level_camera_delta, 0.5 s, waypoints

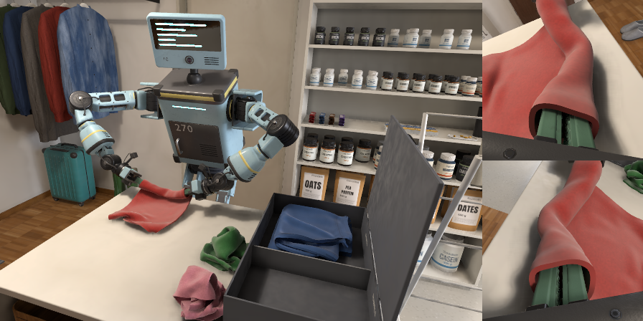R -388 608 1267, 86 43 -29, -3 -51 -86, 3. L -232 607 1204, -86 44 27, 48 50 72, 4. Base. Camera 1467, 1 35 94, 100 -4 0

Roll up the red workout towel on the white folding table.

R504524508507500519497 L504524508494500480502 B500500500
